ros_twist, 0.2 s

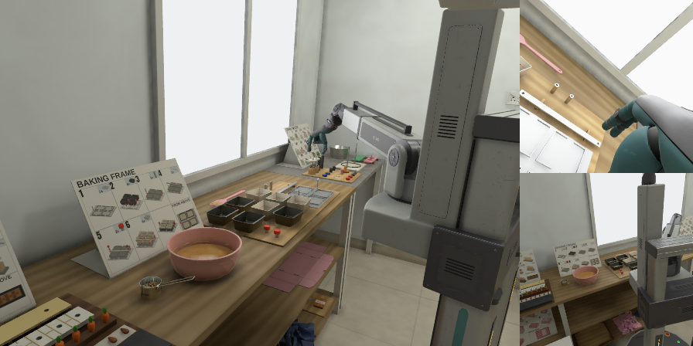R 667 -369 241, 1 -6 -100, 99 15 0, 61, tips 16 12 122, 23 89 123, 6 89 123, -9 31 77, -18 32 69. Base. Camera -307 1134 570, 65 -72 -25, -74 -68 4

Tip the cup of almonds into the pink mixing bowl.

twist: {linear: {x: 0.136, y: 0.207, z: 0.000}, angular: {x: -0.13, y: -0.03, z: 0.35}}
gripper: {position: 0.070}
thumb: {thumb_x: -0.003, thumb_y: 0.008, thumb_z: 0.001}
index: {index_x: 0.000, index_y: 0.000, index_z: 0.000}
middle: {middle_x: -0.005, middle_y: -0.011, middle_z: 0.001}
ring: {ring_x: 0.000, ring_y: 0.000, ring_z: 0.000}
little: {little_x: 0.000, little_y: 0.000, little_z: 0.000}
cmd_vel: {linear: {x: 0.000, y: 0.000}, angular: {z: 0.00}}
